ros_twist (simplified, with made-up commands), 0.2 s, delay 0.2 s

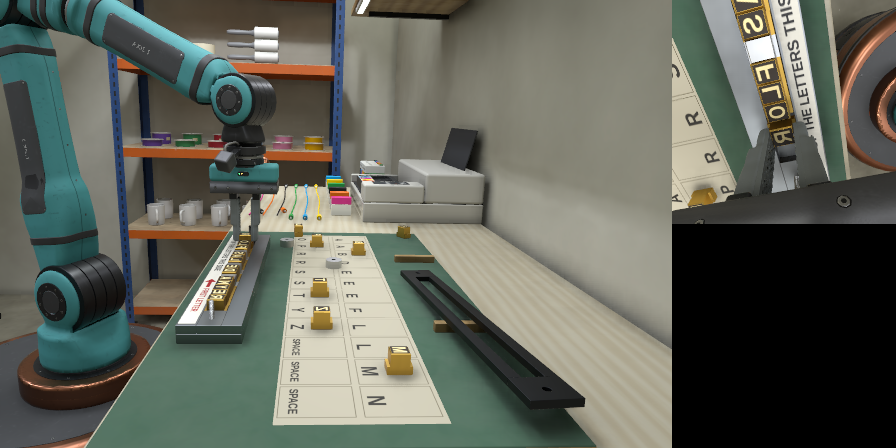R 462 -75 54, 0 0 -100, -97 -25 0, 19. Camera 777 -855 263, -19 96 -22, 98 20 3

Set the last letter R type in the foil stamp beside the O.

twist: {linear: {x: 0.002, y: -0.003, z: -0.002}, angular: {x: 0.00, y: 0.00, z: 0.00}}
gripper: {position: 0.000}
